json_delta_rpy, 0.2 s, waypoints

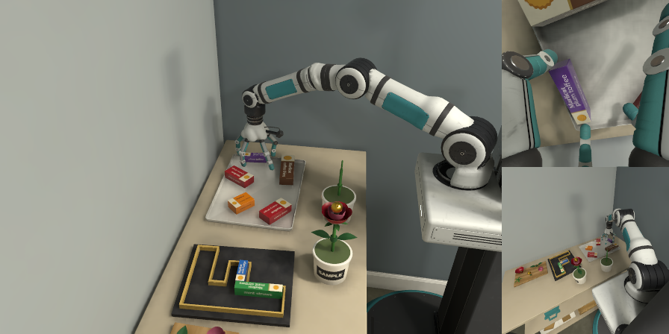R 717 -286 41, 0 0 -100, 91 41 0, 118, tips 0 -67 147, 112 -36 130, 40 54 147, -40 54 147, -111 -36 131. Base. Camera 383 1136 1001, 20 -80 -57, -97 -22 -3

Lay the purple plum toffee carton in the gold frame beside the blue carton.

{"arm": {"position": {"x": 0.1, "y": -0.2, "z": -4.6}, "rotation": {"roll": -0.1, "pitch": -0.1, "yaw": 0.0}, "thumb": {"thumb_x": 0.0, "thumb_y": -0.1, "thumb_z": 0.0}, "index": {"index_x": 1.2, "index_y": -0.7, "index_z": -0.6}, "middle": {"middle_x": 0.3, "middle_y": 0.2, "middle_z": 0.0}, "ring": {"ring_x": -0.3, "ring_y": 0.2, "ring_z": 0.0}, "little": {"little_x": -3.0, "little_y": -0.9, "little_z": -3.2}}, "base": {"forward": 0.0, "left": 0.1, "turn_left": 0.0}}
